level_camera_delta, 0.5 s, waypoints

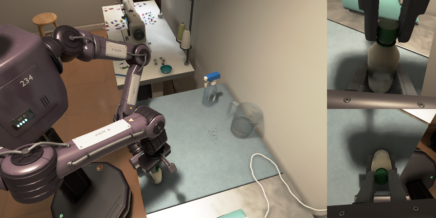R -35 749 336, 0 100 0, -72 0 -70, 21. L -33 827 333, 58 42 -69, -76 0 -65, 38. Camera 867, -1 77 64, 100 1 0

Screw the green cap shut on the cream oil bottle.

R500504499500618500492 L499500500500500500493
